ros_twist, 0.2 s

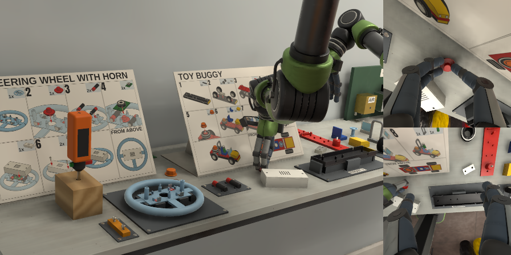R 618 -140 193, 14 5 -99, 30 -95 0, 126, tips 0 -75 146, 12 74 147, -12 74 147. L 545 58 18, -5 4 -100, 70 -71 -6, 13, tips 0 16 145, 12 -14 147, -12 -15 146. Base. Camera -691 721 524, 90 -32 -28, -31 -95 7

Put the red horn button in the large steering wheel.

right_twist: {linear: {x: 0.000, y: 0.000, z: 0.000}, angular: {x: 0.00, y: 0.00, z: 0.00}}
right_gripper: {position: 0.126}
right_thumb: {thumb_x: 0.000, thumb_y: 0.000, thumb_z: 0.000}
right_index: {index_x: 0.000, index_y: 0.000, index_z: 0.000}
right_middle: {middle_x: 0.000, middle_y: 0.000, middle_z: 0.000}
left_twist: {linear: {x: 0.000, y: 0.000, z: 0.000}, angular: {x: 0.00, y: 0.00, z: 0.00}}
left_gripper: {position: 0.000}
left_thumb: {thumb_x: 0.000, thumb_y: -0.005, thumb_z: 0.000}
left_index: {index_x: 0.000, index_y: 0.000, index_z: 0.000}
left_middle: {middle_x: 0.000, middle_y: 0.000, middle_z: 0.000}
cmd_vel: {linear: {x: 0.000, y: 0.000}, angular: {z: 0.00}}
